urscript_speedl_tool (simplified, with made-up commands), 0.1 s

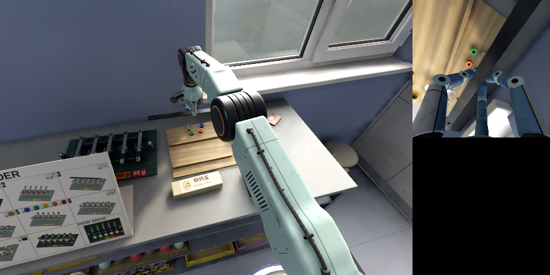R -61 573 676, -3 100 8, -21 -8 97, 20, tips 0 -24 147, 12 9 144, -12 9 144. Base. Head -15 48. Camera 704, 0 74 67, 100 0 0

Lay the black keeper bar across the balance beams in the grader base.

speedl(in_tool([0.233, -0.064, -0.002, 0.10, 0.02, 0.07]), a=5)
rq_move(246)
set_thumb([0.000, 0.000, 0.000])
set_index([0.000, 0.000, 0.000])
set_middle([0.000, 0.000, 0.000])
set_base([0.000, 0.000, 0.00])
set_head([0.00, 0.00])
